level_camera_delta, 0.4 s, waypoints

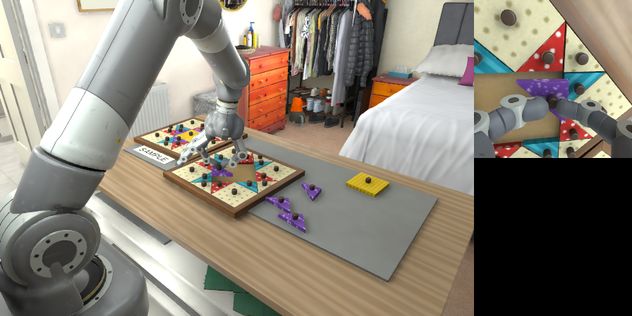R -57 462 889, -15 99 0, -99 -15 1, 8, tips 0 -17 158, 30 114 165, 0 14 161, -30 115 165. Base. Camera 533, 0 44 90, 100 1 0

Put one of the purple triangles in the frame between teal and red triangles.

R502510500500500500492t500502499i500500500m500496498r500500500 B500500500
